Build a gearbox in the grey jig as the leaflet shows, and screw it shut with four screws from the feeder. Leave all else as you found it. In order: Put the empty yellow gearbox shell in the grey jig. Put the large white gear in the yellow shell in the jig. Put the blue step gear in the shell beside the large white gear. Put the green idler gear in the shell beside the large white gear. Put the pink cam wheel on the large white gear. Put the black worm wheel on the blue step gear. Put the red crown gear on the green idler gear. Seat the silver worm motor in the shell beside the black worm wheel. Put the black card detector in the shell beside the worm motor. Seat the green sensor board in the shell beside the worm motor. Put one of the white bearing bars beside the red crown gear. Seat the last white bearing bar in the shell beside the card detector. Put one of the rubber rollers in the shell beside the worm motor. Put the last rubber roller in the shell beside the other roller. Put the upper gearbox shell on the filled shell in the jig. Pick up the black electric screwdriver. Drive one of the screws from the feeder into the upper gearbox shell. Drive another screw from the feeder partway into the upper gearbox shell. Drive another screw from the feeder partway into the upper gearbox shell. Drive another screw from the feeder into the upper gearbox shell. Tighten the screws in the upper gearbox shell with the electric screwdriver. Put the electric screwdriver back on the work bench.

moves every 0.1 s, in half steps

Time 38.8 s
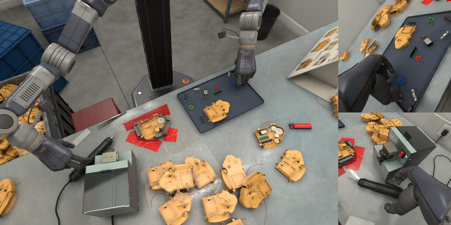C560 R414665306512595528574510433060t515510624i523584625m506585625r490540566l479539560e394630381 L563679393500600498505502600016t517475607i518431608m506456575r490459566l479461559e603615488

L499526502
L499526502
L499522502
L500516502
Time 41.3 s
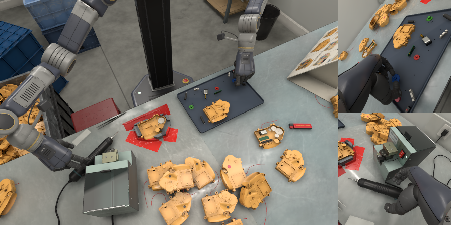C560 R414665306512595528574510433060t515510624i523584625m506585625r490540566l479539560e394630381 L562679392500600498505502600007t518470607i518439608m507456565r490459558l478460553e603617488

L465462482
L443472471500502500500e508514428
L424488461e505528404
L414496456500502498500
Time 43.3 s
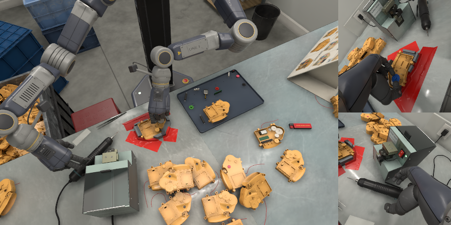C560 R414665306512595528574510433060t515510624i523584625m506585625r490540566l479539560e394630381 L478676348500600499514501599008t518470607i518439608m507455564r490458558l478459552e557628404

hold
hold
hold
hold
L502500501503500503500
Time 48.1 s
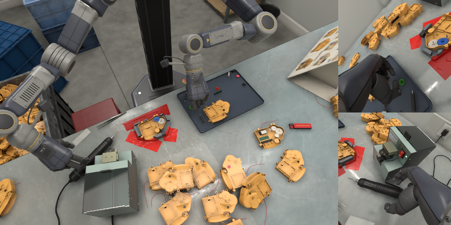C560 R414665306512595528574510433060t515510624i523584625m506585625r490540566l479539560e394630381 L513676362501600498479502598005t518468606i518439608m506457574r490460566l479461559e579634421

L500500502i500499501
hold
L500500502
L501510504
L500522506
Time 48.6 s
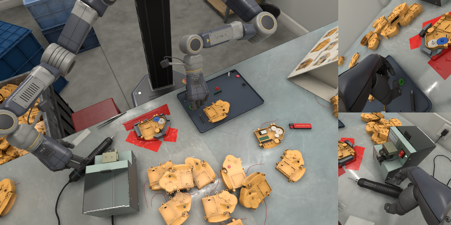C560 R414665306512595528574510433060t515510624i523584625m506585625r490540566l479539560e394630381 L513678362500600498479502598005t518468607i518439608m507457574r490460566l479461560e579634422

L501526504
L501528504
L500522502
L500514502e500500500
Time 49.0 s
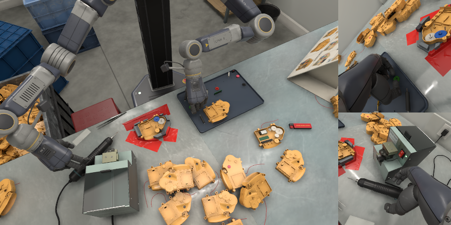C560 R414665306512595528574510433060t515510624i523584625m506585625r490540566l479539560e394630381 L513683362500600498479502598005t518468607i518439608m507457574r490460566l479461560e579637424

L502508501
hold
hold
Lt500496500i500505500
Lt500495500
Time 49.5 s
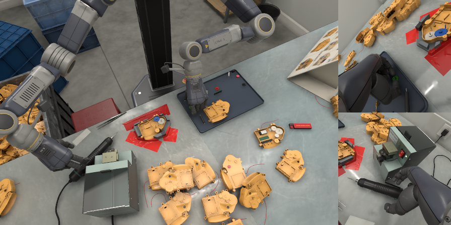C560 R414665306512595528574510433060t515510624i523584625m506585625r490540566l479539560e394630381 L513685362500600498479502598004t518467607i518439608m507457574r490460566l479461560e579637424

Li501505500
Lt500502499i500501499
L501500504t500500499i500503498m500500498r500500498l500500499
Li500503498m500500497r500500497l501500497
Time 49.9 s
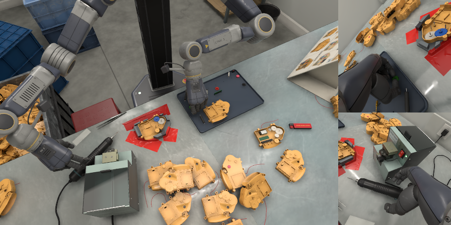C560 R414665306512595528574510433060t515510624i523584625m506585625r490540566l479539560e394630381 L513685362500600498479502598002t518466606i518442608m507457574r490460566l479461560e579637424

Lm500500497
Lt500499499i500502499m500500497r500500497
Lm500500497l500499498
Lt500499500r500499498
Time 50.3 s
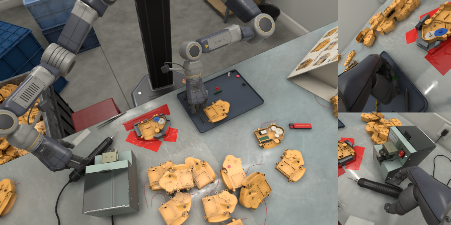C560 R414665306512595528574510433060t515510624i523584625m506585625r490540566l479539560e394630381 L513685362500600498479502598000t518464605i519445607m507456570r490460562l479461557e579637424

Li500501500
L500498502l500500499
L500492502t500498499
L500484502i500502500
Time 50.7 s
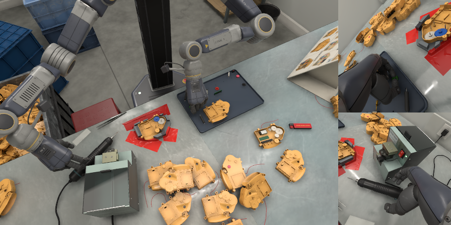C560 R414665306512595528574510433060t515510624i523584625m506585625r490540566l479539560e394630381 L513684362500600498479502598000t518464606i519445607m507457569r490459561l479460555e579637424

L498472500
L493464496500502500500
L476462486500508500500t500498500r500500499
L458466473500514500500e475474459
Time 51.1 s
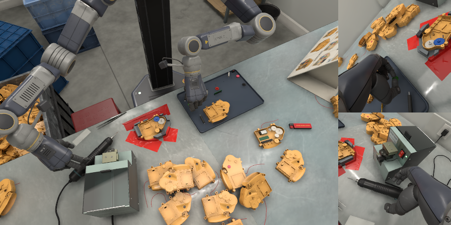C560 R414665306512595528574510433060t515510624i523584625m506585625r490540566l479539560e394630381 L510677360500600498482502598000t518464606i519446608m507457569r490459561l479460555e578634420

L438478460500518500500e461474450
L426490451500522500500i500502499e448480449
L421498448500524500500e443482453
L421498450498524500500e442484459
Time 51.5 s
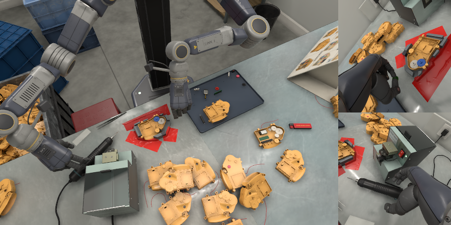C560 R414665306512595528574510433060t515510624i523584625m506585625r490540566l479539560e394630381 L495674350501600499498501600000t517463606i519446608m507457569r490459560l479460555e567629409

L429500454498524500500e446486466
L438504460499520502500e452488473
L458510472499512502500
L480516486498506500500
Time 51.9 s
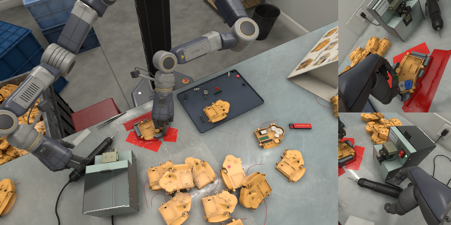C560 R414665306512595528574510433060t515510624i523584625m506585625r490540566l479539560e394630381 L481675341500600499512501599000t517463606i519446608m507457569r490459560l479460555e556626403

L493512498498504500500
L500502500
hold
hold
hold
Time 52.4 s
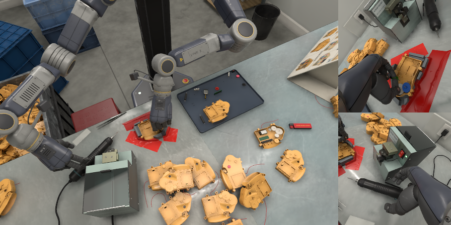C560 R414665306512595528574510433060t515510624i523584625m506585625r490540566l479539560e394630381 L480677340500600498514502599000t517463606i519446608m507457569r490459560l479460555e555627403

hold
L500500502496500501500
L499502502492500502500
L499502502490500501500
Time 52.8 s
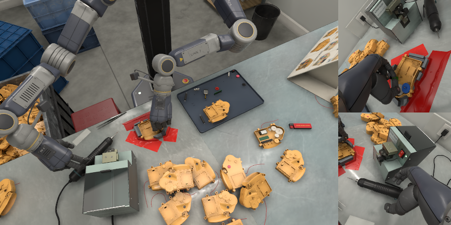C560 R414665306512595528574510433060t515510624i523584625m506585625r490540566l479539560e394630381 L480677340499600494514506599000t517463606i519446608m507457569r490459560l479460555e556628403

L499502502490500501500
hold
L500500502498500500500
L500504502
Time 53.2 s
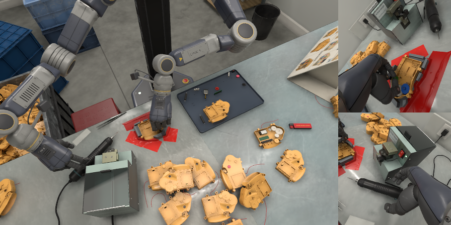C560 R414665306512595528574510433060t515510624i523584625m506585625r490540566l479539560e394630381 L479678339499600491514509599000t517463606i519446608m507457569r490459560l479460555e556629404

L500510502
hold
hold
L500500502
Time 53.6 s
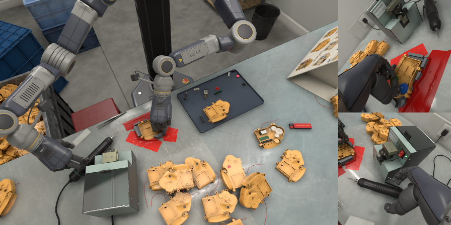C560 R414665306512595528574510433060t515510624i523584625m506585625r490540566l479539560e394630381 L479679339499600491514509599000t517464606i519446608m507457569r490459560l479460555e556629404

hold
hold
L500502502
L500504502
Lt500499500i500501500
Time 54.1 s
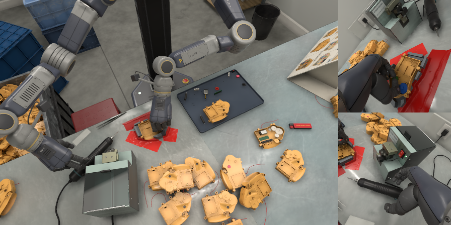C560 R414665306512595528574510433060t515510624i523584625m506585625r490540566l479539560e394630381 L479680339499600491514509599000t517464606i519446608m507457569r490459560l479460555e556630404

Lt500501500i500499500
L502500501t500502500i500498500
Lt500504500i499496500
hold
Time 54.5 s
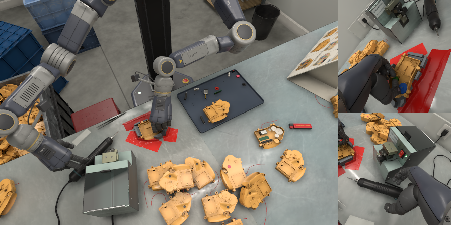C560 R414665306512595528574510433060t515510624i523584625m506585625r490540566l479539560e394630381 L479680339499600491514509599000t517465606i519444608m507457569r490459560l479460555e556630404

Lt500501500i499496500m500500502r500500502l500500502
L501498504
Lm500501503r500500503l500500503
Li500499500m499500502
Lm499500502r500500502l500500502
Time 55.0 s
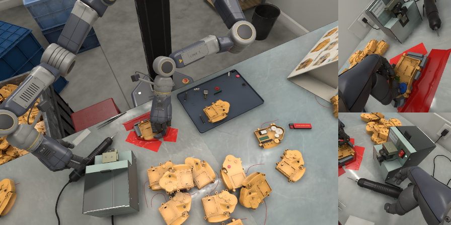C560 R414665306512595528574510433060t515510624i523584625m506585625r490540566l479539560e394630381 L479680339499600491514509599003t517466606i518439608m506457572r490459564l478460558e556630404

Lm500500502r500500502
Lm500500502
Lr500500502
L500490502m500499501l501501501
L503480503
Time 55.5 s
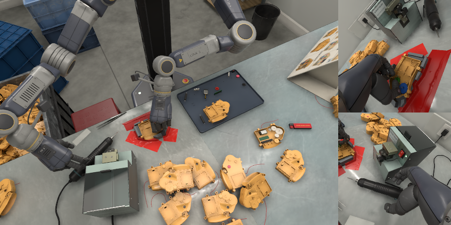C560 R414665306512595528574510433060t515510624i523584625m506585625r490540566l479539560e394630381 L479679339499600491514509599004t517467606i518439608m506457574r490459566l479461559e556630404

L511470510
L523464519500498500500t501501500i500499500e525484502
L548470533500496500500e548492517
L571484550502494500500t500501500e567504535
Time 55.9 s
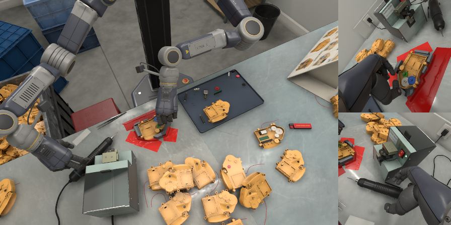C560 R414665306512595528574510433060t515510624i523584625m506585625r490540566l479539560e394630381 L487673345499600491512509599005t518467606i518438608m506456574r490459566l479461560e562628406

L583494559502494500500e574510547
L586498561504494499500e574512556
L586500563504494499500e570512563
L586502563504494499500e569508569
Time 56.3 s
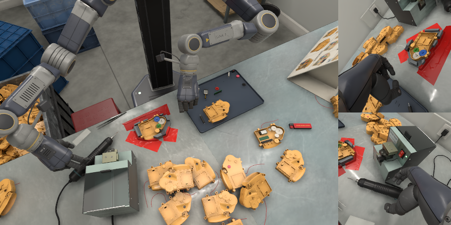C560 R414665306512595528574510433060t515510624i523584625m506585625r490540566l479539560e394630381 L506672358500600492507508599005t517467606i518438608m506456574r490459566l479461560e579630418

L586500561504494499500e567504576
L586500563504494499500e562500583
L586500563502494501500e559494592
L584500561502494501500e554490598
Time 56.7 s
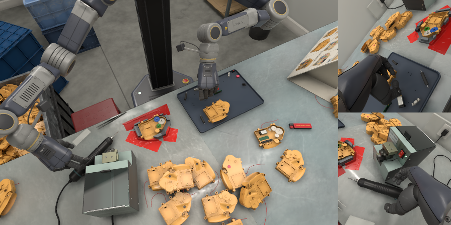C560 R414665306512595528574510433060t515510624i523584625m506585625r490540566l479539560e394630381 L525672372499600494502506600005t517467606i518438608m506456574r490459566l479461560e593631438

L586500561504492499500e546484602
L586500561504492499500e540478609
L586500563504494499500e531472616
L586500563504494499500e525464622
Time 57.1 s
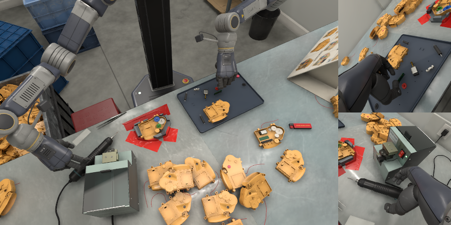C560 R414665306512595528574510433060t515510624i523584625m506585625r490540566l479539560e394630381 L544672385500600496497504600005t517467606i518438608m506456574r490459566l479461560e602626463

L586502561502494501500e510456621
L583502559502494501500e501450619
L578508556502494500500e490452606
L569514551502496500500
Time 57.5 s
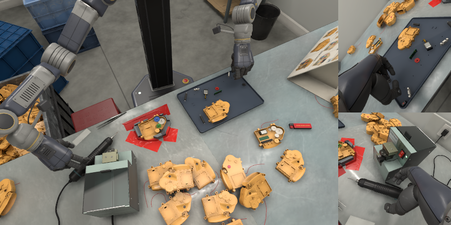C560 R414664306512595528574510433060t515510624i523584625m506585625r490540566l479539560e394630381 L562674398500600497493503600005t517467606i518438608m506456574r490459566l479461560e602616490

L551516537502498500500
L531514523
L515508511
hold
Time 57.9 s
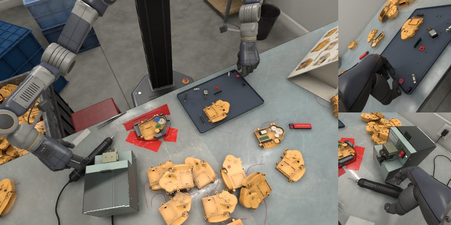C560 R414665306512595528574510433060t515510624i523584625m506585625r490540566l479539560e394630381 L568676402500600498492502600005t517467606i518438608m506456574r490459566l479461560e600611500

hold
hold
L499512502
L499524502
L499528502
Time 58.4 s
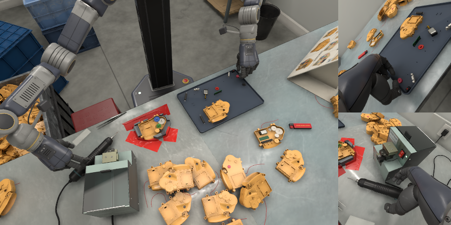C560 R414665306512595528574510433060t515510624i523584625m506585625r490540566l479539560e394630381 L568679402500600498492502600005t517467606i518438608m506456574r490459566l479461560e599613500

L500526502
L502518500
L500512498
L500506492
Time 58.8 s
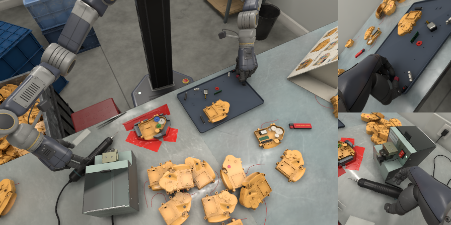C560 R414665306512595528574510433060t515510624i523584625m506585625r490540566l479539560e394630381 L568684402500600498492502600005t517467606i518438608m506456574r490459566l479461560e598617499

L501502487
L503500487
L501500487t500501501
L501500487
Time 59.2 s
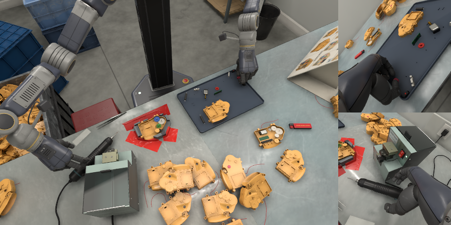C560 R414665306512595528574510433060t515510624i523584625m506585625r490540566l479539560e394630381 L568684399500600498492502600005t517467606i518438608m506456574r490459566l479461560e599618496

L501500487
L503502487t501501502
L501500487
L500498492
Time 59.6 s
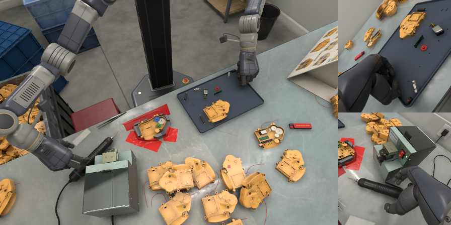C560 R414665306512595528574510433060t515510624i523584625m506585625r490540566l479539560e394630381 L568684396500600498492502600006t518468606i518438608m506456574r490459566l479461560e601619493

L501496496t500503501i499498500
L500488500t500504501
L499480502t500503500
L499484502t500500499
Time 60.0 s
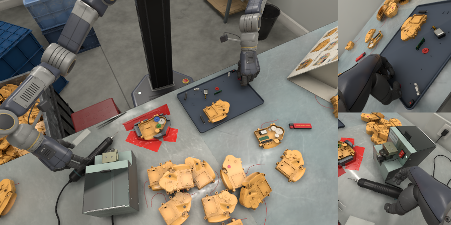C560 R414665306512595528574510433060t515510624i523584625m506585625r490540566l479539560e394630381 L568681395500600498492502600010t518471608i518436608m506456574r490459566l479461560e601618492

hold
L500498502
hold
L500498502
L500492502
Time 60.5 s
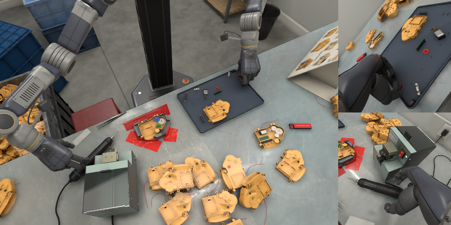C560 R414665306512595528574510433060t515510624i523584625m506585625r490540566l479539560e394630381 L568680395500600498492502600009t518470606i518436608m506456574r490459566l479461560e601617492

L500484502500498500500
L499474502500496500500
L499466502500494500500e507482494
L501474506500484500500e503496495
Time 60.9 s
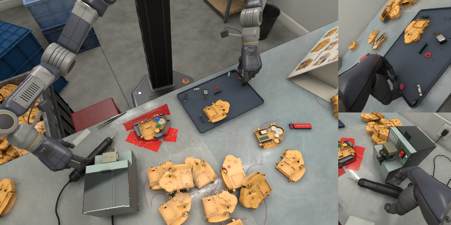C560 R414665306512595528574510433060t515510624i523584625m506585625r490540566l479539560e394630381 L568675395500600498489502599009t518470606i518436608m506456574r490459566l479461560e602614492

L502488510500476500500
L501498510500470500500
L501506510500468500500
L501508510500468500500
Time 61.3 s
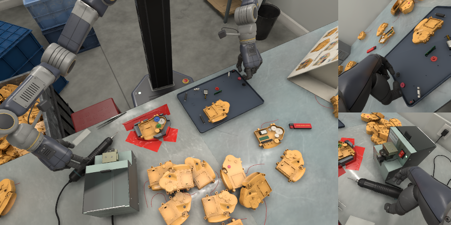C560 R414665306512595528574510433060t515510624i523584625m506585625r490540566l479539560e394630381 L569674397500600498468502595009t518470606i518436608m506456574r490459566l479461560e600621492

L503508512500468500500
L501508510500470498500
L500506508500474498500
L501504506500482500500
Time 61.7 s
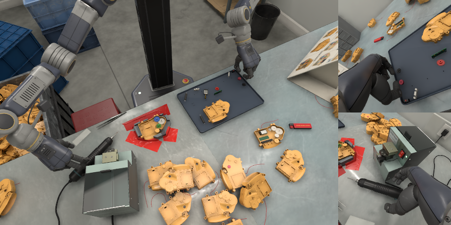C560 R414665306512595528574510433060t515510624i523584625m506585625r490540566l479539560e394630381 L569676399501600498447502585009t518470606i518436608m506456574r490459566l479461560e598630489

L501504506502488500500
hold
hold
hold
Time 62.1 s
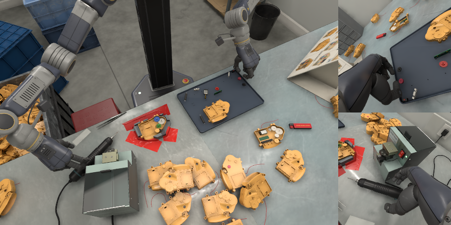C560 R414665306512595528574510433060t515510624i523584625m506585625r490540566l479539560e394630381 L569676399501600499443502582009t518470606i518436608m506456574r490459566l479461560e597631488

L500512502
L500524502
L500528502
L499528502
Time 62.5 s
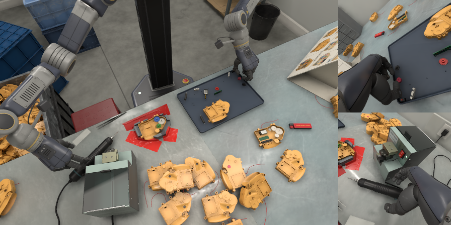C560 R414665306512595528574510433060t515510624i523584625m506585625r490540566l479539560e394630381 L569681399501600499443501582009t518470606i518436608m506456574r490459566l479461560e596633489

L500524500e499502502
L500516502
L500508502
hold
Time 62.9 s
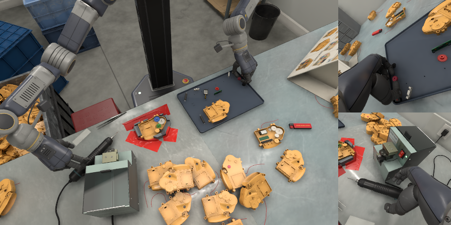C560 R414665306512595528574510433060t515510624i523584625m506585625r490540566l479539560e394630381 L569685399501600499443502582009t518470606i518436608m506456574r490459566l479461560e596633489

hold
Lt500496500i501505500
Lt500495500
Li501505500
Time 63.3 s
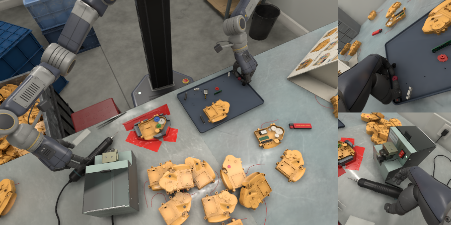C560 R414665306512595528574510433060t515510624i523584625m506585625r490540566l479539560e394630381 L569685399501600499443502582005t518467607i518440608m506456574r490459566l479461560e596633489

Li500506500
Lt500501499i500502499r500500499
L499500502t500499498i501504497m500500497r500500497l500500498
hold
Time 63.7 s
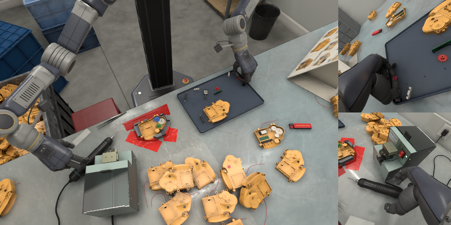C560 R414665306512595528574510433060t515510624i523584625m506585625r490540566l479539560e394630381 L569685399501600499443502582004t518468606i518442608m506456574r491459565l479461559e596633489

Lt500495498i501504498m500500497r500500497l501500497
Lt500496499m500500497r499500497l501500497
Lt500497499m500500497
Lm500500497r500500497l500500498
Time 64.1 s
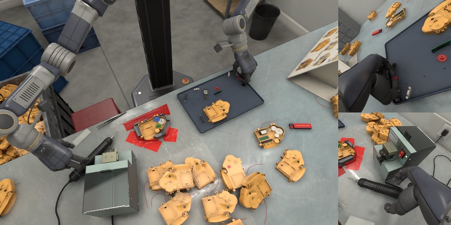C560 R414665306512595528574510433060t515510624i523584625m506585625r490540566l479539560e394629381 L569685399501600499443502582002t518466606i519442608m506456569r490460562l479461556e595633489

hold
L500494502m500500497r500499497l500499498
L500486502
L498472499
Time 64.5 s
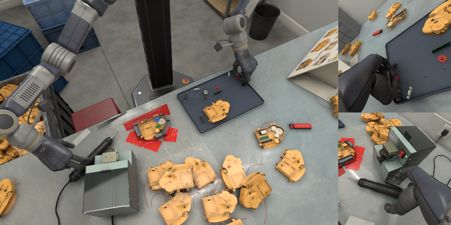C560 R414665306512595528574510433060t515510624i523584625m506585625r490540566l479539560e394630381 L569683399501600499443501582002t518466606i519443608m506456566r490459559l479460554e596633489

L490460494498504500500m500499498r500499499l500499499
L468460481500508500500
L447468468500512500500e511510423
L427482457500518500500e506516403
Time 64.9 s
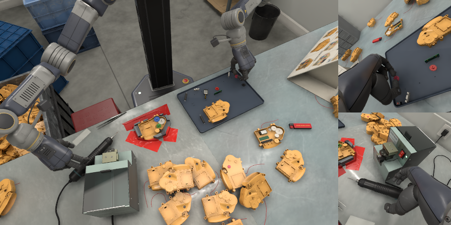C560 R414664306512595528574510433060t515510624i523584625m506585625r490540566l479539560e394629381 L562675395501600499448502585003t518466606i519443608m506455564r490458558l478459553e598633479

L417494449500522500500e495522392
L412500446500522500500e485522390
L413500448498520500500e477518394
L413498448498522500500e470512398
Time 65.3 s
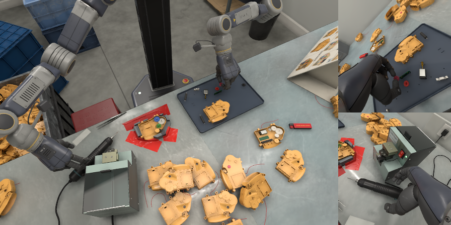C560 R414665306512595528574510433060t515510624i523584625m506585625r490540566l479539560e394630381 L543675383501600499462502592003t518466606i519443608m506455564r490458558l478459553e595638455

L414498447500522500500e463508402
L414498447500522500500e458502407
L413500448498522500500e456498414
L413498448498522500500e453492419
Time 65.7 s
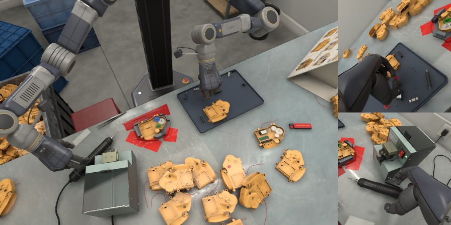C560 R414665306512595528574510433060t515510624i523584625m506585625r490540566l479539560e394630381 L524675371501600499478501598003t518466606i519443608m506455564r490458558l478459553e586638434

L414498447498522500500e450490426
L414498447499522502500e447488431
L414498447499520502500e444484436
L414498447498522500500e442482441
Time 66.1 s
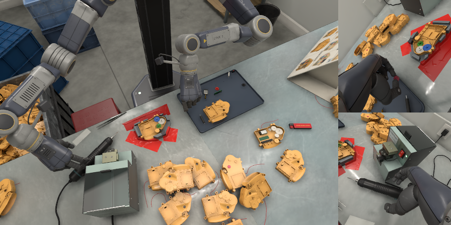C560 R414665306512595528574510433060t515510624i523584625m506585625r490540566l479539560e394630381 L504675358501600499495501600003t518466606i519443608m506455564r490458558l478459553e574635418

L415498449498522500500e441482447
L422500452499520502500e441484455
L431504458499518502500e447486464
L453510471498512500500
